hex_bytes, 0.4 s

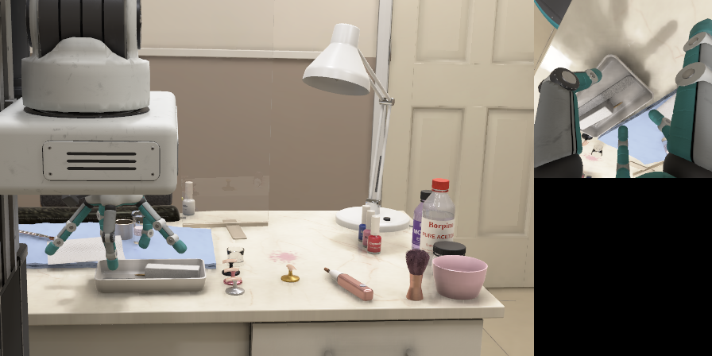R -244 444 1420, 6 100 5, 5 -5 100, 95, tips 0 -61 147, 113 -36 129, 31 43 147, -31 43 147, -113 -36 129. Camera 504, 1 21 98, 100 -3 0

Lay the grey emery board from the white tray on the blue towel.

7EB70C84A8988167D99A280089780080080080079C76F80286476F802800800800
